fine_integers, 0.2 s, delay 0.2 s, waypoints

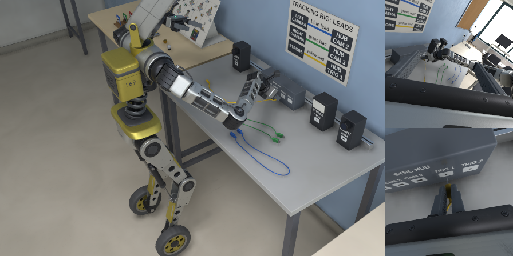R 596 -240 56, 66 0 -75, 0 -100 0, 11. L 350 104 366, 44 -90 -7, -85 -44 29, 110. Base. Camera -528 -1461 1226, 36 68 -64, 86 -51 -6
59606,-23962,5621,29363,94,11092,1068,35048,10414,36564,16647,-7233,12814,11000,0,0,0

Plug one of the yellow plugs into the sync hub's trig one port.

60535,-23900,5562,29366,107,11095,0,35049,10416,36564,16647,-7235,12814,11000,2,-1,-2
